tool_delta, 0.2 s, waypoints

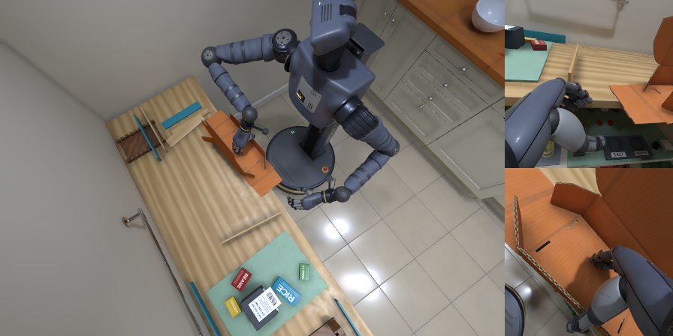R -87 1165 510, 13 98 16, -61 20 -77, 96, tips 16 -11 122, 21 106 124, 4 105 126, -13 106 122, -28 104 102. L 150 1173 245, -64 63 44, 69 21 69, 59, tips 15 -10 125, 21 -84 126, 4 -84 125, -12 -86 121, -28 -87 110. Base. Camera 1995, -5 95 31, 100 5 0

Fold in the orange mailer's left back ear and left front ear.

R498498510505500500499t499504500m500494501r500500500l500500500 L500499501500500500501t500500500i500500500m500500500r500500500l500500500 B500500500
